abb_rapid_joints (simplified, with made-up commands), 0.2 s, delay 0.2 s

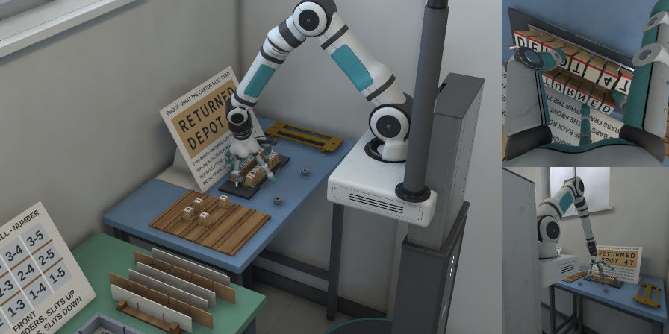R joints -4 36 114 -30 36 -23, 534 -36 52, -1 -29 -96, 61 76 -24, 100, tips 0 -58 147, 109 -36 132, 33 47 147, -34 47 147, -113 -37 129. Torso joints 754. Base. Camera -392 1678 1220, 41 -76 -51, -88 -47 -1
MoveAbsJ [-4.4,36.1,113.7,-29.8,35.9,-22.8], v10, fine, tool0;
g_MoveTo 99.8;
Set_thumb [0.0,-58.2,146.7];
Set_index [109.4,-35.6,132.3];
Set_middle [33.2,47.1,146.6];
Set_ring [-33.8,46.9,146.8];
Set_little [-113.1,-36.9,128.7];
Set_torso [754.1];
Set_base [0.0,0.0,0.0];

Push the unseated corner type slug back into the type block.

MoveAbsJ [-4.6,35.8,114.6,-30.3,35.6,-22.1], v20, fine, tool0;
g_MoveTo 100.4;
Set_thumb [0.0,-58.4,146.7];
Set_index [112.9,-36.6,128.8];
Set_middle [34.7,46.6,146.8];
Set_ring [-34.2,47.2,146.9];
Set_base [-0.1,-0.1,0.0];
